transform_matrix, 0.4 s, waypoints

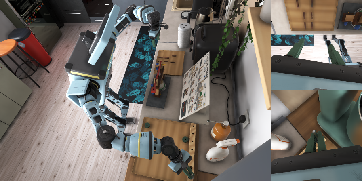R 667 -627 1038, 55 -46 -70, -63 -77 1, 6. L 453 268 1155, 0 0 -100, -33 -94 0, 70. Base. Camera 570 -783 2028, -21 55 -81, 98 12 -17
right matrix: 0.546 -0.635 0.546 0.667 -0.442 -0.773 -0.455 -0.627 0.711 0.007 -0.703 1.038; gripper: 0.006
left matrix: 0.942 -0.335 0.004 0.453 -0.335 -0.942 -0.002 0.268 0.005 0.001 -1.000 1.155; gripper: 0.070
base: 0.000 0.000 0.000

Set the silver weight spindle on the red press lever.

right matrix: 0.664 -0.345 0.663 0.605 -0.239 -0.939 -0.249 -0.494 0.708 0.007 -0.706 1.098; gripper: 0.000
left matrix: 0.942 -0.335 0.006 0.453 -0.335 -0.942 -0.002 0.268 0.006 0.000 -1.000 1.155
